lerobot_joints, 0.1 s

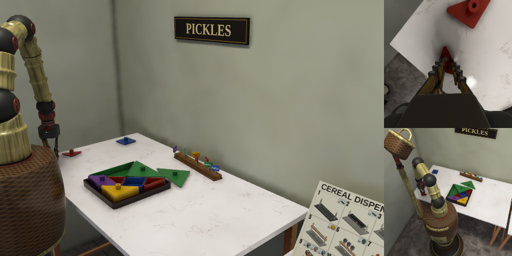R joints -39 25 45 89 0 21 3, 429 323 34, 0 0 -100, 58 -81 0, 20. Torso joints 329. Base. Camera -626 -1242 757, 79 53 -31, 56 -83 -1
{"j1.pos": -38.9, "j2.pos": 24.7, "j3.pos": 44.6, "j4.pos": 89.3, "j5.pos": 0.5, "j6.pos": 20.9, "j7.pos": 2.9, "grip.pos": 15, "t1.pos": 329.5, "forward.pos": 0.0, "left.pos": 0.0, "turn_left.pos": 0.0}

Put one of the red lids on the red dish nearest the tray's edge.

{"j1.pos": -37.4, "j2.pos": 21.9, "j3.pos": 44.8, "j4.pos": 91.7, "j5.pos": 0.2, "j6.pos": 20.9, "j7.pos": 4.0, "grip.pos": 0, "t1.pos": 329.5, "forward.pos": 0.1, "left.pos": 0.0, "turn_left.pos": 0.0}
